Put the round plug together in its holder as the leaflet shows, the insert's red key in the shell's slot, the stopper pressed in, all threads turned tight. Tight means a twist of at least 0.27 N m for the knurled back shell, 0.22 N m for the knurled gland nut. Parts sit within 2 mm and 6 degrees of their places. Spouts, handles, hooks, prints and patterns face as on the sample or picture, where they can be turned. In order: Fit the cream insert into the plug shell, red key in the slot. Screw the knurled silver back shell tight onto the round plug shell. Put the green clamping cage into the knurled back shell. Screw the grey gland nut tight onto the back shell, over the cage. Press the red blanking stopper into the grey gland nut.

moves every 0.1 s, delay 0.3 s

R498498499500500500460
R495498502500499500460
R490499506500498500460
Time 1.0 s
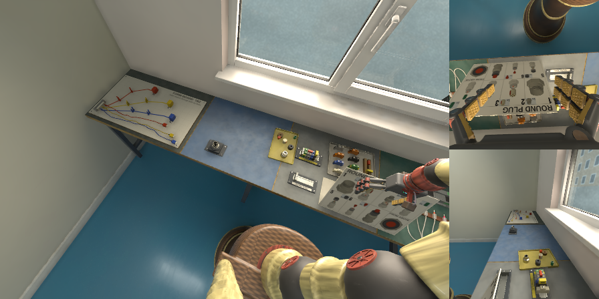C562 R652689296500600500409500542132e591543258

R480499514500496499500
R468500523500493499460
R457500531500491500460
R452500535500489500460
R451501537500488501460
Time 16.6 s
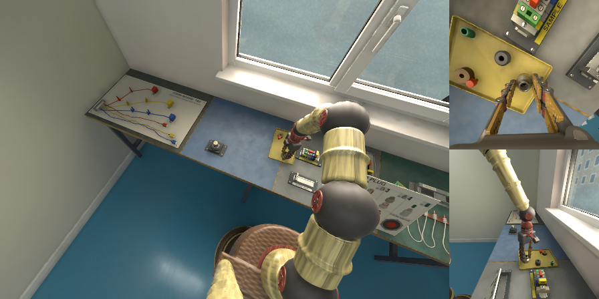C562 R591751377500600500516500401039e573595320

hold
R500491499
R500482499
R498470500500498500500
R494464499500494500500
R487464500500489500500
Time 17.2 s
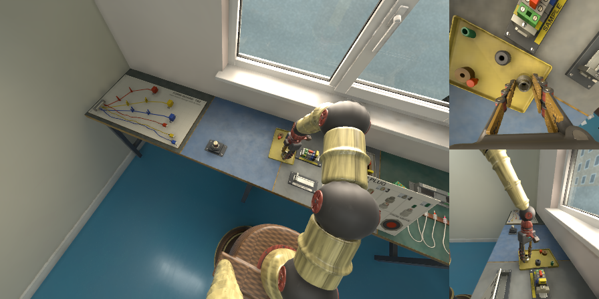C562 R591748377500600501516501401039e573592319

R479470501500484500500
R470478503499480500500
R462485505499477501500
R451491506500476501500
R443494507500476501500
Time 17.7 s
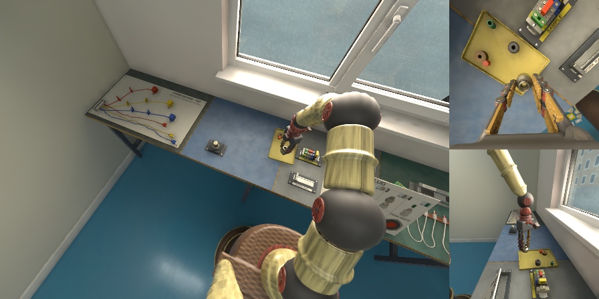C562 R582733379501600501538500407039e566580315

R438495507500477500500
R436496507500477501500
R436496507501476501500
R437496508501476501500
R437496508500477501500
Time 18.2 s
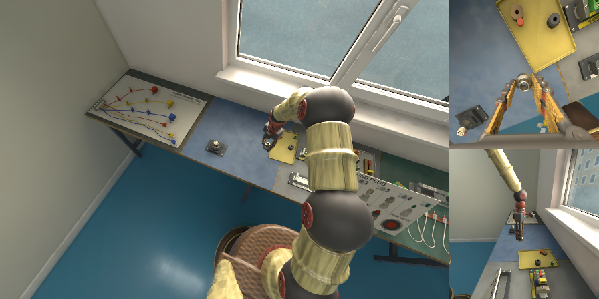C562 R553731383501600500573499431039e549579317

R437496507500477501500
R436496507500476501500
R436495508500476501500
R436495508500477501500
R438497507500477501500
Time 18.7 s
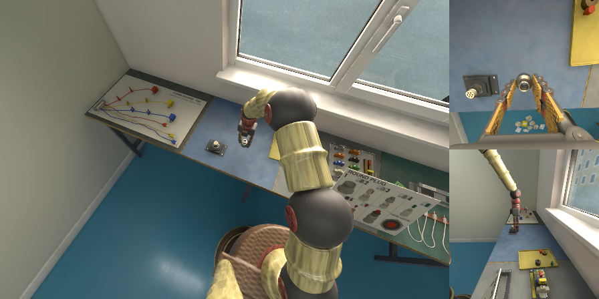C562 R520730388501600500595499468039e531581318

R442498507501478502500
R450501506501480502500
R466505503501485501500
R482508501500490501500
R495506500500495501500
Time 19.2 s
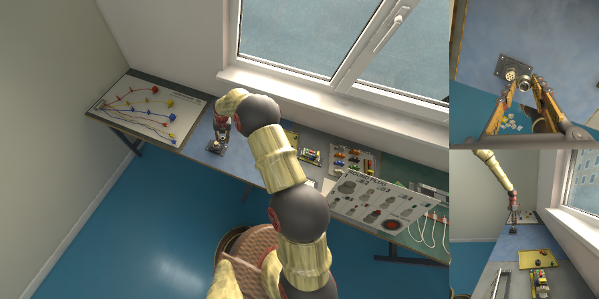C562 R489730392500600500600500509039e515588319

R500502499
R501498499
hold
hold
hold
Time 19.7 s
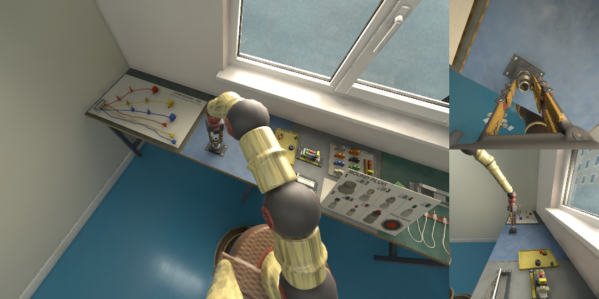C562 R484733393499600500598501518039e512591319

hold
R501500498
R501502497500499500500
R501503497
R500504498
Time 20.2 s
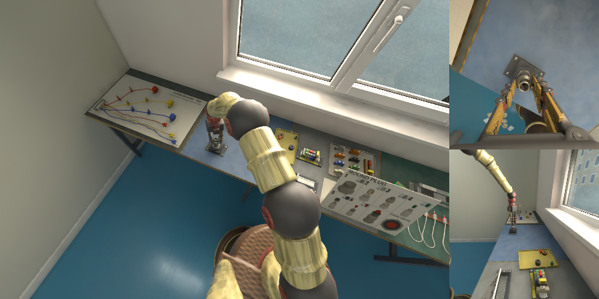C562 R484733393499600500598501518039e512592320

R501506498
R501507498501499500500
R501506499
R500505498
hold
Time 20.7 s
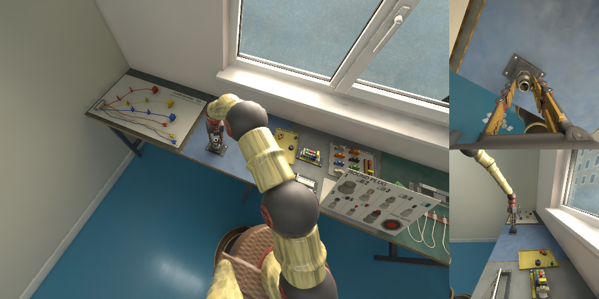C562 R484737393499600500598501519039e511594320

R501502498
hold
hold
R501502498500524500500
R501502498500548500500
R501502498500559500500
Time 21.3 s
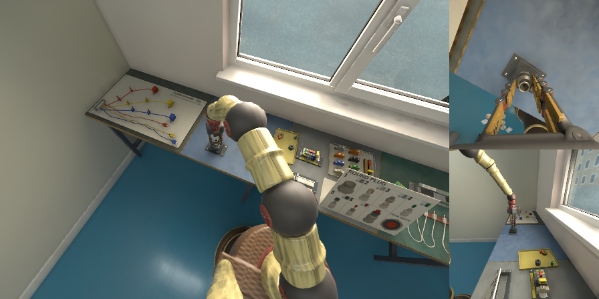C562 R484738393499600501598500520039e511595321

R501502498500560500500
R501502498500560500500
R501502498500560500500
R501502498500560500500
R501502498500560500500
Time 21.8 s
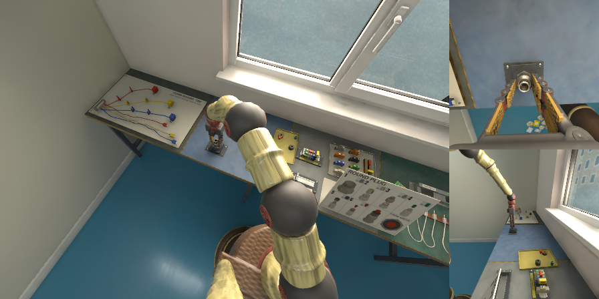C562 R484738393500600501579501439039e511595321

R501502498500560501500
R501502498500560501500
R501502498500560500500
R501502498500560500500
R501502498500560500500
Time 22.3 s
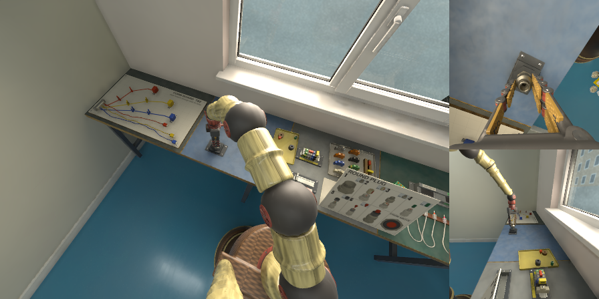C562 R484738394500600500485500401039e511596321

R501502498501560500500
R501502498501560500500
R501502498501560500500
R500501498500560500500
R500501498500561500500
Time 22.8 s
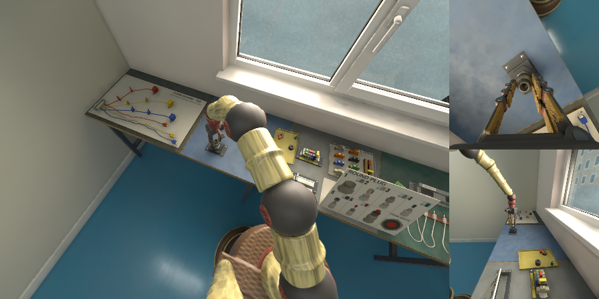C562 R484738394500600500406500465039e511596321

R500501498500561500500
R501501498501560500500
R501501498501560500500
R501501498500560500500
R501501498500560500500
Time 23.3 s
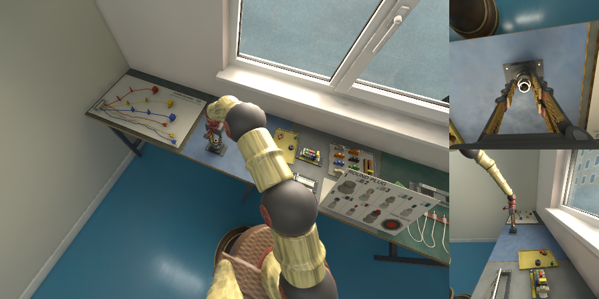C562 R484738393500600500425500566039e511596321

R501501498501560500500
R501501498501560500500
R501501498500560500500
R501501498501560500500
R501501498501556500510
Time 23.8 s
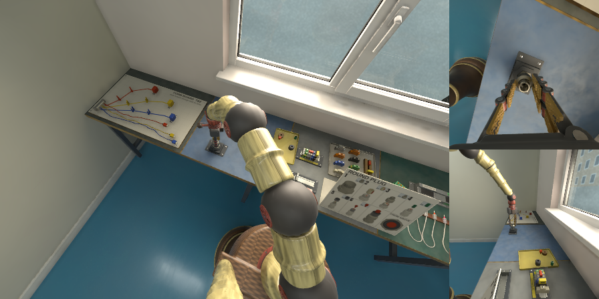C562 R484738393500600500521500598039e511596321

R501500498500537500507
R501499498500515500511
R501498498
hold
hold
